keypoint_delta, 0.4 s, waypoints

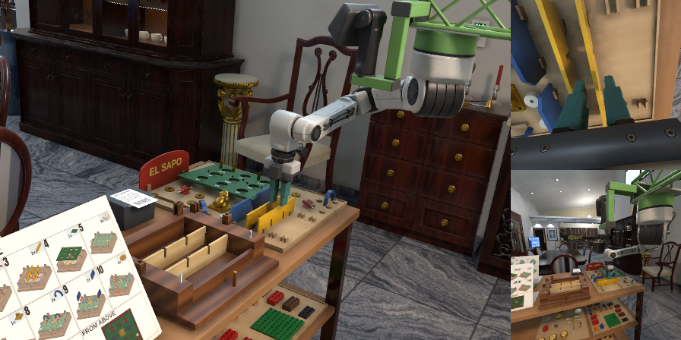R 117 636 1490, 0 100 -1, 84 0 -54, 24. Base. Camera 720, 3 35 94, 100 -8 0

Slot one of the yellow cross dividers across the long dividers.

R501535500499499501499500501
